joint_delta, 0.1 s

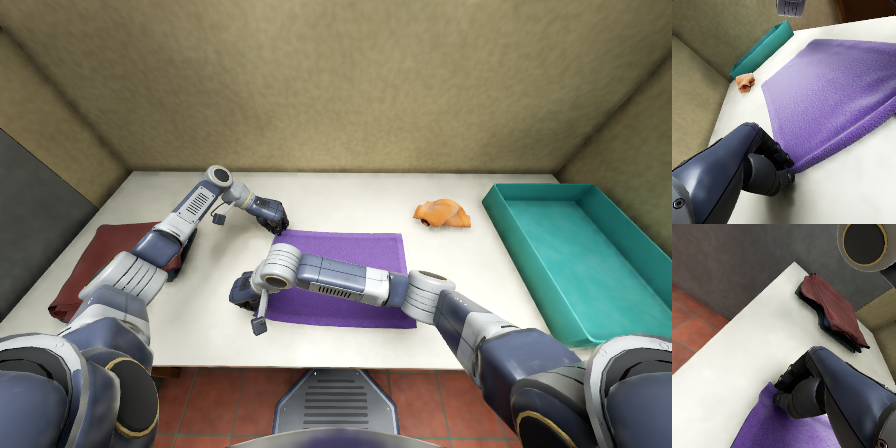R joints -12 43 -68 84 43 -65 -5, 307 210 17, 0 -4 -100, 8 100 -4, 0, tips 15 37 125, 20 52 126, 4 50 127, -12 47 122, -28 49 110. L joints 37 60 -68 48 96 -83 -89, 550 192 17, -1 -9 -100, 4 100 -9, 0, tips 14 -36 125, 21 -50 126, 3 -51 125, -12 -47 121, -28 -49 109. Torso joints 565. Base. Head 0 52. Camera 108 1 620, 62 0 -79, 0 -100 0

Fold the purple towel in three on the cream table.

R503497498500500500499500t506541478i499478489m502486493r500500500l500500500 L500499499502497503501500t507459478i498523489m502510494r500500500l500500500 B500500500
